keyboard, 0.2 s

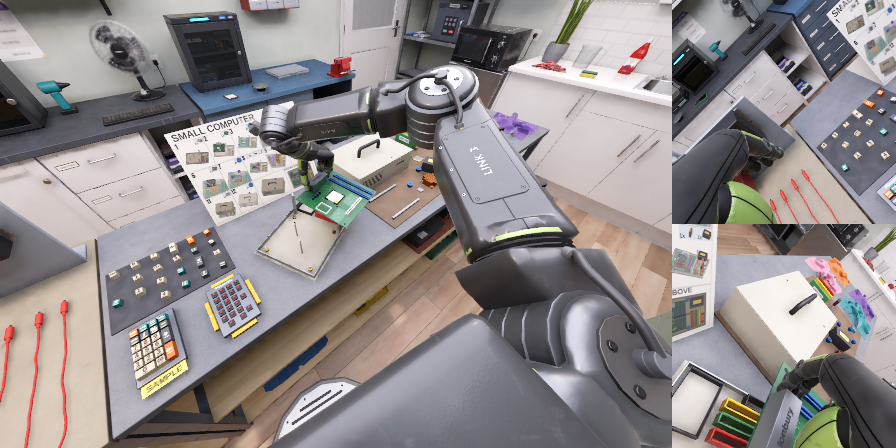R -55 398 532, 8 100 -3, 56 -2 83, 64, tips 16 7 125, 24 86 125, 7 86 125, -10 43 56, -22 42 51. L -501 197 72, 0 100 0, 47 0 -88, 96, tips 15 12 123, 21 -106 124, 4 -106 125, -13 -107 122, -28 -104 102. Base. Head -28 48. Camera 569, 0 74 67, 100 0 0

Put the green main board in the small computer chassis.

R> a40 f1 s26 k1 q3 l1 x15
